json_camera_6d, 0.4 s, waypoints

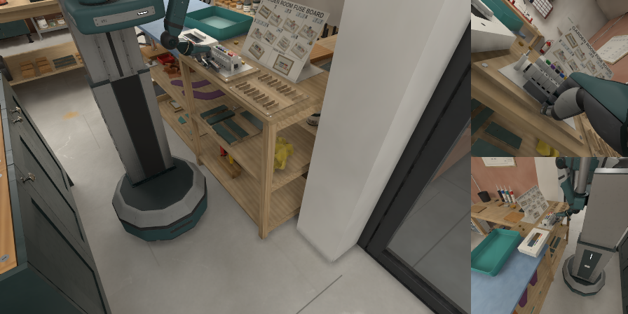R -130 -440 1340, 29 58 76, 81 -57 13, 0, tips 15 40 125, 17 51 126, 6 44 68. Base. Camera 1486, -3 -73 -68
{"arm": {"position": [-0.130, -0.440, 1.340], "rotation": [-0.512, -0.577, 0.636, 0.808, -0.575, 0.130], "gripper": 0.000, "thumb": [0.015, 0.040, 0.125], "index": [0.017, 0.051, 0.126], "middle": [0.006, 0.044, 0.068]}, "base": [0.000, 0.000, 0.000]}

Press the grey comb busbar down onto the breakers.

{"arm": {"position": [-0.115, -0.447, 1.347], "rotation": [-0.514, -0.577, 0.635, 0.808, -0.575, 0.131], "gripper": 0.000, "thumb": [0.015, 0.043, 0.123], "index": [0.017, 0.048, 0.125], "middle": [0.006, 0.043, 0.069]}, "base": [0.000, 0.000, 0.000]}
